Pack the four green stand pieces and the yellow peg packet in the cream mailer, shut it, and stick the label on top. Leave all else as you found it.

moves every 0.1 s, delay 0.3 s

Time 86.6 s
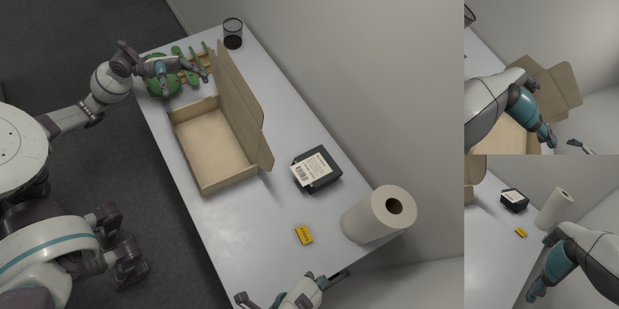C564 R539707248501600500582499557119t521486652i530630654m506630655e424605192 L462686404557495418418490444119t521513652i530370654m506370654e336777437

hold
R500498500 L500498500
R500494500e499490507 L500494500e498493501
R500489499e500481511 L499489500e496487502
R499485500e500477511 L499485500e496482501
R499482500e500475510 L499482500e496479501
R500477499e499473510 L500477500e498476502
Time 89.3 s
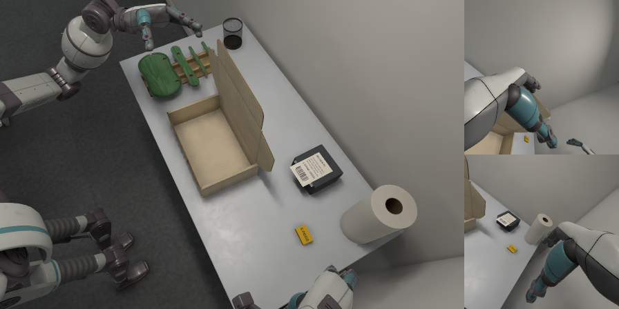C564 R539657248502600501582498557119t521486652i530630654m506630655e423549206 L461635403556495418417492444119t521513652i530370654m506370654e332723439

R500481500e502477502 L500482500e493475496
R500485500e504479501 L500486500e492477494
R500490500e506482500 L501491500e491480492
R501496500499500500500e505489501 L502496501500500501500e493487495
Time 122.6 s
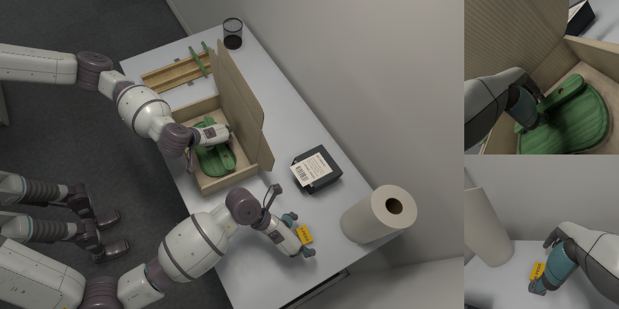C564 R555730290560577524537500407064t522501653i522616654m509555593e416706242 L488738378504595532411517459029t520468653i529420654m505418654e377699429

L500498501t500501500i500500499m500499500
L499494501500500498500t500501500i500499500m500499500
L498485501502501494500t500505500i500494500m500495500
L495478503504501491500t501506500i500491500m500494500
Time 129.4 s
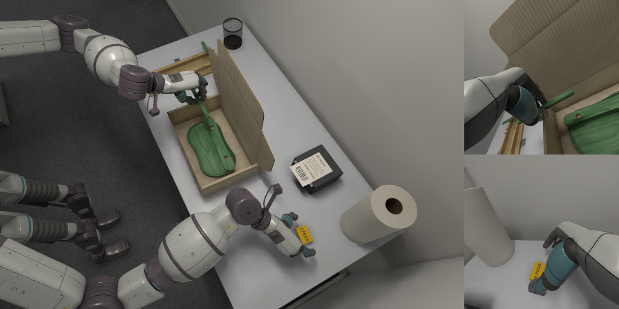C564 R555730290560577523537500407064t522501653i522616654m508555593e416706242 L471708401524596516417529453009t521459653i530431655m506429654e358690462

L492531474494503510500e503513485
L487539487495503510500e495515493
L489538495497504510500t503482495
L493534499499503508500
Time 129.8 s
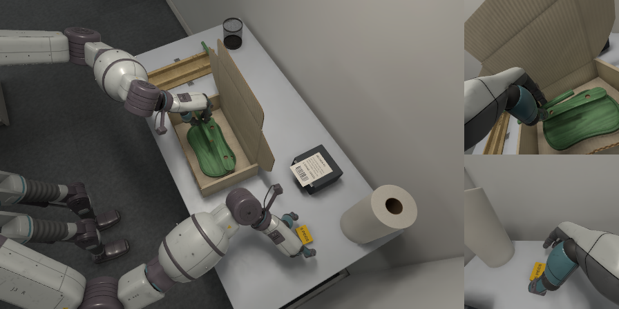C564 R556730290560577524537500407064t522501653i522616654m508555593e416706242 L472715386512599509413515453009t521459653i530431655m506429654e366692452

L497530499501503506500
L500524500
L500518500501501501500
L499511500
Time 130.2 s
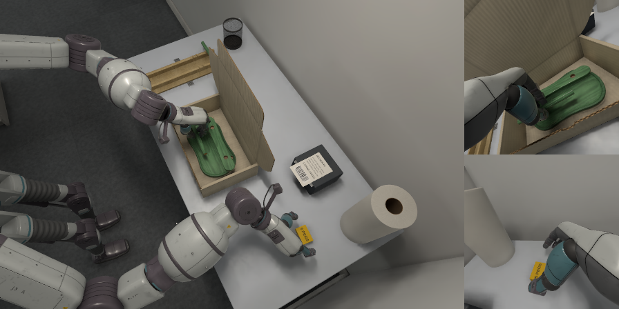C564 R555730291560577524537500407064t522501653i522616654m508555593e416706242 L468731383499600505410502457009t521459653i531430655m506429654e364698449

L500505500e499499501
L500502501
hold
hold
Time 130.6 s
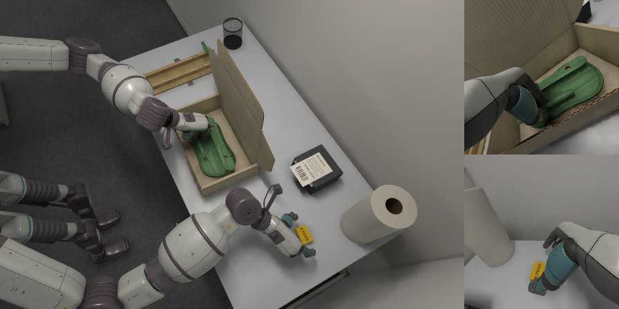C564 R555730291560577524537500407064t522501653i522616654m508555593e416706242 L468738383497600507409500458009t521459653i531430655m506429654e363700448

hold
L500499499t503487496i499509496m500504498
L500499499t501495499i500503499m500501500
L500499500t500501500i500499500m500499500
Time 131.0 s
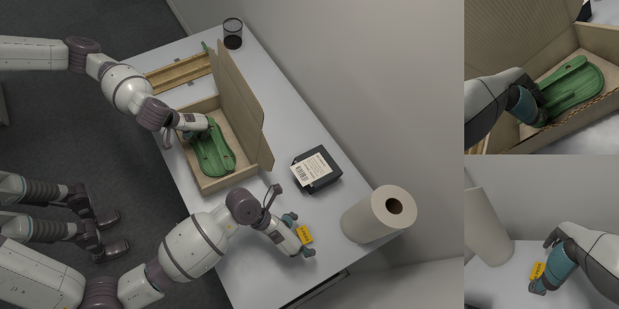C564 R555730290559577524537500407064t522501653i522616654m508555593e416706242 L468739383497600507409500458009t521459653i531430655m506429654e363700449

L500498500
L500496500t500501500i500499500m500499500
L500493500m500499500
L500484503501500500500t500502500i500497500m500497500
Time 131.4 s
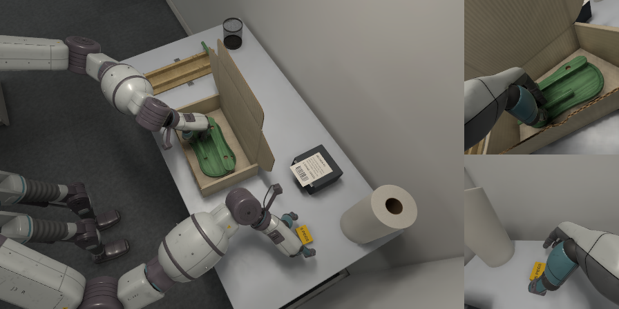C564 R555730290560577524537500407064t522501653i522616654m508555593e416706242 L468738383497600507409500458012t521461654i531429655m506428655e363700448

L499474506503499499500t500506500i500492500m500494500
L496466515505499496500t500508500i500489500m500491500e501484514
L492463525507500493500t500509500i499488500m500489500e494482524
L490464535507500491500t500510500i499489500m500488500e485484530
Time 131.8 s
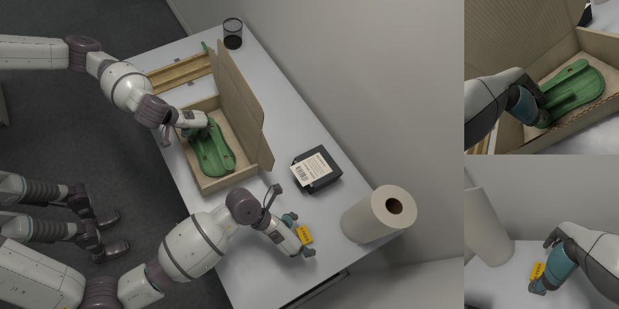C564 R555730290560577524537500407064t522501653i522616654m508555593e416706242 L467731384498600509409502458018t521464654i531425655m506424655e364698449

L489468540506500490500i499492499m500491500e478486532
L490471544505500490500t500503499e474485533
L491474546505500491500e471486533
L492479548505499492500e468487531
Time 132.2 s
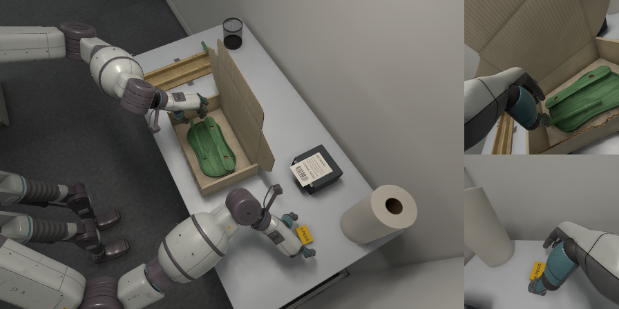C564 R555730290560577524537500407064t522501653i522616654m508555593e416706242 L464716399511598518411518459043t521475654i530411655m506411655e358691462

L492484550504499492500e464488529
L493490552504499491500e461490528
L495498553504499491500e460493525
L498505552504499491500e460496521
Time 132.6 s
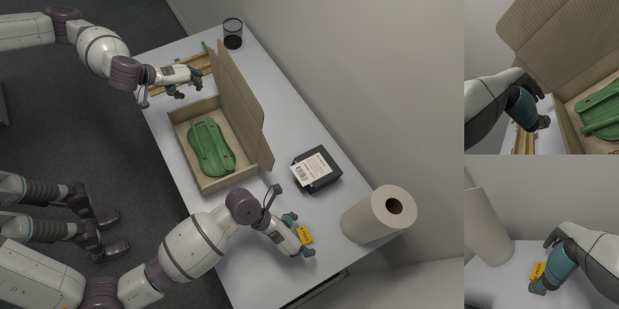C564 R555730290560577524537500407064t522501653i522616654m508555593e416706242 L461706417523594524414531460045t521475653i529410654m506409655e348686472

L500511552504499491500e462497517
L502518551504499492500e465500512
L504521549503499492500e469502508
L507522548503499492500e475503505
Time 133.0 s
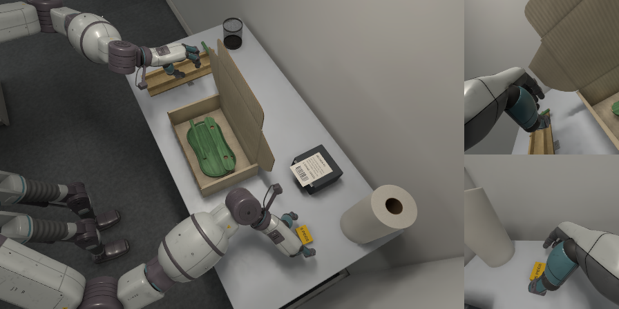C564 R555730290560577524537500407064t522501653i522616654m509555593e416706242 L460707443536588531420546461045t521475653i529409654m506409655e327682485

L509526547504499492500e480506502
L512526545504499492500e487508500
L515523542504499493500
L515519536503500494500
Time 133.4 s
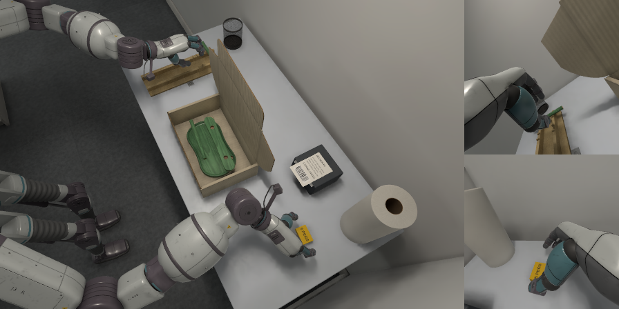C564 R555730290559577524537500407064t522501653i522616654m508555593e416706242 L463715462544583535426555462045t521475653i529409654m506409655e318683487

L514513528503500494500
L510508519
L507506510501499498500
L504502505501500498500
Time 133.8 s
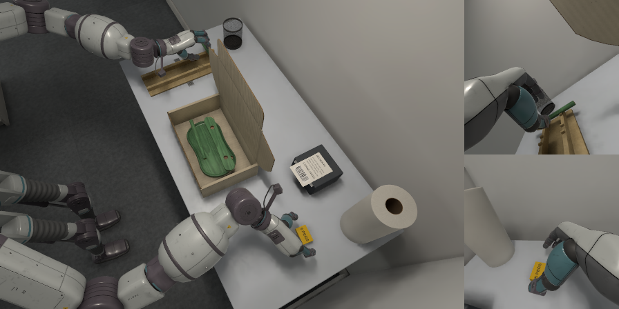C564 R555730291560577524537500407064t522501653i522616654m508555593e416706242 L470724481552575540432565465045t521475653i529409654m506409655e314687486

hold
hold
hold
hold
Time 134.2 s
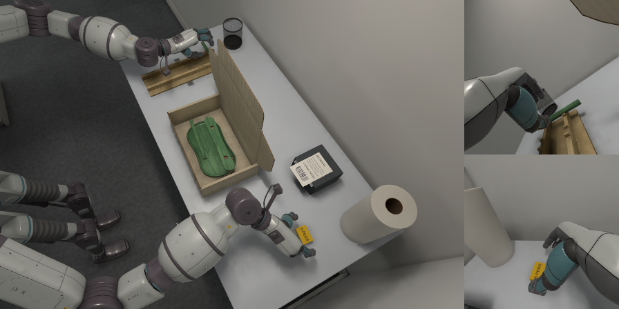C564 R555730290559577524537500407064t522501653i522616654m508555593e416706242 L472725484554574541434567466045t521475653i529409654m506409655e315688485

L502505501t500499500i500501500m500502500
L504511502t500495500i500504500m500505500
L506518504500499500500m500505500e507505495
L508521505i500504500m500505500
L507520506t500497500i500504500m500505500
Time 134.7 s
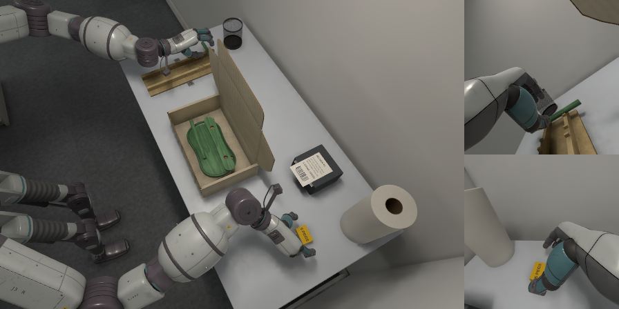C564 R555730290560577524537500407064t522501653i522616654m508555593e416706242 L472726484554574541434567466045t521475653i529410654m506409655e315689485

L505517504t500497500i500504500m500505500
L503509503i500504500m500505500
L501504501t500497500i500504500m500505500
L500502500t500497500i500504500m500505500
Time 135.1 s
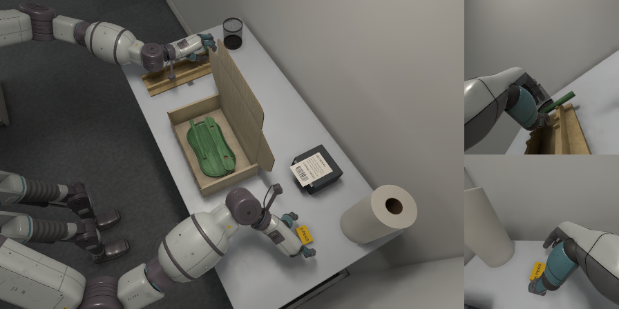C564 R555730290559577524537500407064t522501653i522616654m508555593e416706242 L475735486553574542434567465033t521469653i529415654m506417655e318693482

Lt500497500i500504500m500505500
Lt500496500i500504500m500505500
Lt500496500i501504500m500505500
Lt500496500i501504500m500505499
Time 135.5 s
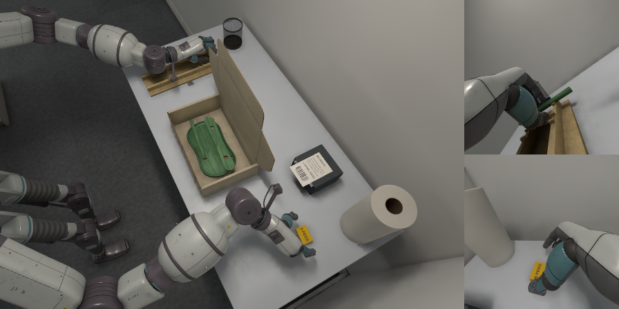C564 R555730290560577524537500407064t522501653i522616654m508555593e416706242 L476737487553574542434567466024t522466653i529420654m506423655e319693481

Lt500496500i500504500m500501499
Lt500496500i500504500
Lt500496500i500504500
L500499500t499501500i500502500
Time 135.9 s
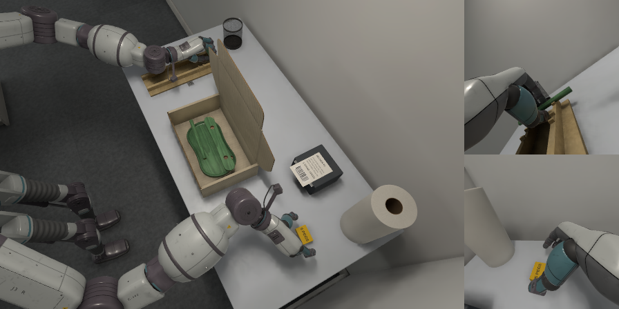C564 R555730290560577524537500407064t522501653i522616654m508555593e416706242 L476737487553574542434567466015t522462653i530425654m506428655e319693481

L500495500499501500500t500495499i500503499m500502500
L500490498498501501500t501489497i499507498m500504499
L496481491497502502500t502483495i499509496m500505498e497486510
L492474482496503504500e495481513
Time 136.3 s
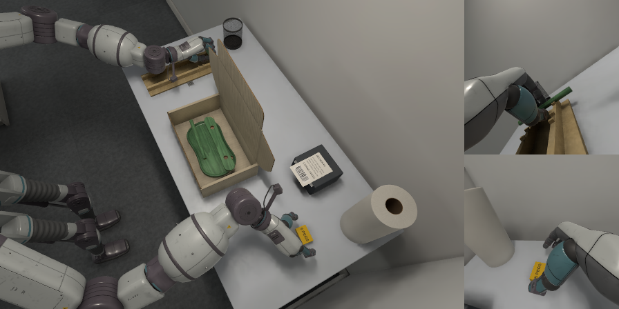C564 R555730290560577524537500407064t522501653i522616654m509555593e416706242 L476737487553574541434567466013t522461653i530428655m506427654e318693482

L488472471495502505500t501484495i500510496m500506498e496483511
L485474460495502505500e497487507
L484479453496502505500i500511497e500492504
L484482451497501506500e505495501
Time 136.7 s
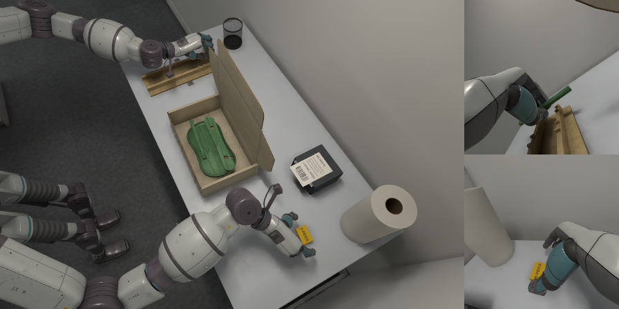C564 R555730291559577524537500407064t522501653i522616654m508555593e416706242 L474730483552577537431564465010t522458653i529428654m506428654e317688485

L485485450498501506500e510499498
L488483450498501505500e515501496
L492484449497500506500e522502493
L496484448497500506500e529503489
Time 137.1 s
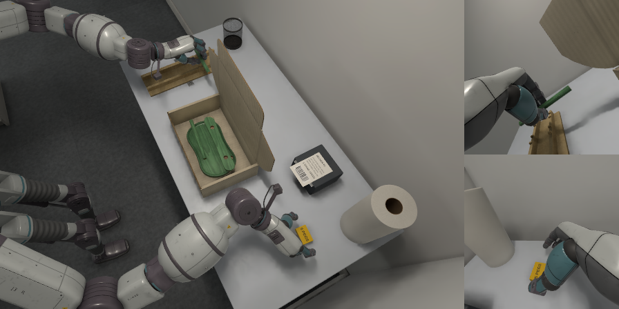C564 R555730290559577524537500407064t522501653i522616654m508555593e416706242 L466720460546583531425555463009t522458653i530429655m506428654e318684487

L502484447497500507500e535503485
L507487447497501508500e541504480
L512489447497501507500e546504476
L515492447498500507500e548504473
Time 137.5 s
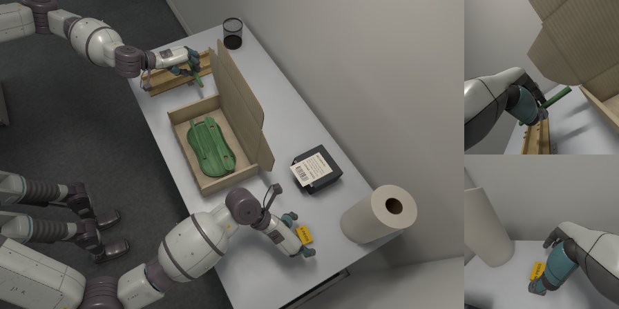C564 R555730291560577524537500407064t522501653i522616654m508555593e416706242 L462713441541587527422549462009t522458653i530429655m506428654e325685484

L517496448498500508500e549504469
L518498448497500508500e546503466
L517505448497500508500e542505464
L516508449498501507500e539505462
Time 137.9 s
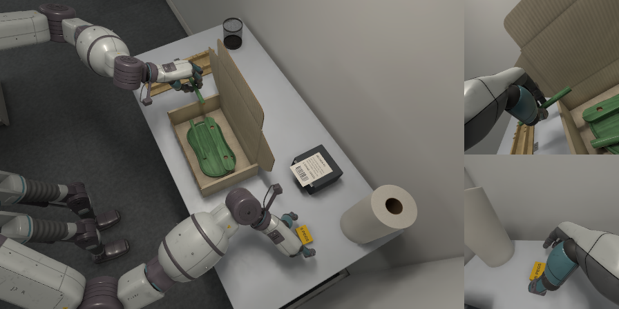C564 R555730291559577523537500407064t522501653i522616654m508555593e416706242 L467709415530593523416537460009t522458653i530429655m506428654e350687470

L515513450498501507500e534506462
L514516450497500506500e530507461
L512519451496500506500e526508460
L511522453496500507500e522509461
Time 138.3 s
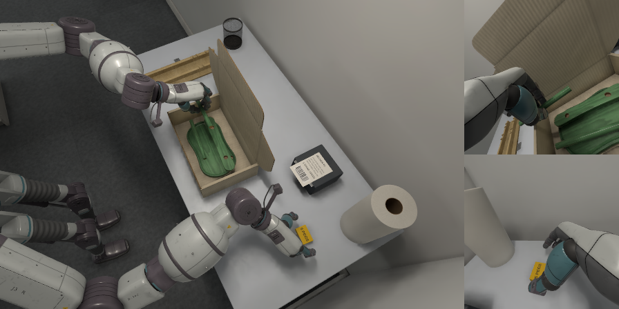C564 R555730290560577523537500407064t522501653i522616654m508555593e416706242 L473711395520596520412527460009t522458653i530429655m506428654e363689458

L510524460495500507500e517510465
L508528467494500506500e510511472
L506529480493500504500
L503527490494501502500
